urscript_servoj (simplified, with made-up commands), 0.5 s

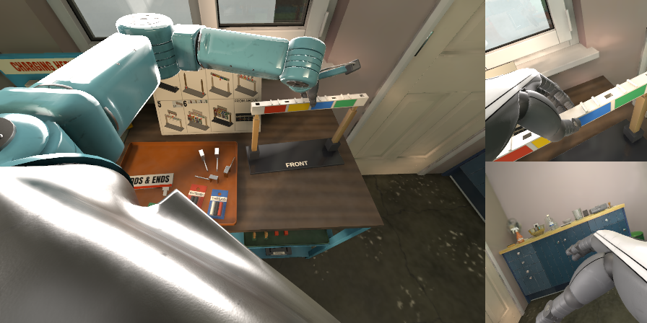R joints -53 13 28 109 40 23 62, 233 -493 100, 93 16 -34, 25 -93 25, 96, tips 15 -12 123, 21 106 124, 4 106 125. L joints 89 40 -89 106 40 -82 122, 586 171 254, 32 -30 -90, -73 -69 -2, 15, tips 17 -33 123, 21 -63 125, 4 -63 125. Torso joints 357. Base. Head 38 55. Camera 108 44 602, 45 35 -82, 62 -79 0
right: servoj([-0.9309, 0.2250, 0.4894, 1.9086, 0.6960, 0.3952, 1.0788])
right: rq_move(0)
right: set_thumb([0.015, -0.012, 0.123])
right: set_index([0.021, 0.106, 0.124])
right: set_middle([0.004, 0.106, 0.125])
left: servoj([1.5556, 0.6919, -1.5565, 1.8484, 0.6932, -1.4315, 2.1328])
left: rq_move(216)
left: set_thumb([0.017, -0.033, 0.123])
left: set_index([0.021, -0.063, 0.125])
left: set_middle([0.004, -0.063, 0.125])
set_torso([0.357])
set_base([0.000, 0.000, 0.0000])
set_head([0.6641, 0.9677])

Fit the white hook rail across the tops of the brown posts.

left: servoj([1.5430, 0.6910, -1.5603, 1.8477, 0.6794, -1.4263, 2.1398])
left: rq_move(254)
left: set_thumb([0.017, -0.048, 0.118])
left: set_index([0.020, -0.052, 0.121])
left: set_middle([0.005, -0.057, 0.123])
set_head([0.6618, 0.9672])
